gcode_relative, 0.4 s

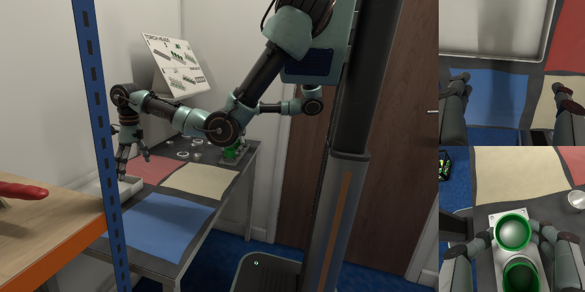R 333 -199 804, 11 59 -80, 98 -19 0, 47, tips 0 -32 146, 12 32 147, -12 33 147. L 544 238 875, 0 0 -100, 0 -100 0, 126, tips 0 75 145, 12 -74 147, -12 -74 147. Base. Camera 58 830 1216, 29 -89 -34, -95 -32 3

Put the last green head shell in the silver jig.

T1 G91 G1 X-1.4 Y0.4 Z-1.2 A0.1 B0.0 C0.9 S32.8
